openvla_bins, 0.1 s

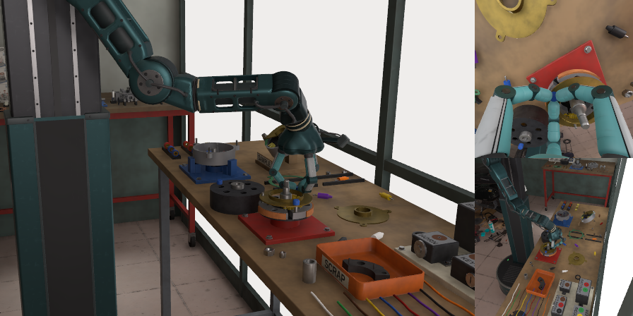R 137 75 1316, -1 97 25, -63 19 -75, 9, tips 0 -12 135, 11 6 134, -12 7 134. Base. Camera 480, 2 -97 -26

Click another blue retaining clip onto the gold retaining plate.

128 126 128 128 128 128 21 128 127 128 129 128 128 127 128 128 128 128 128
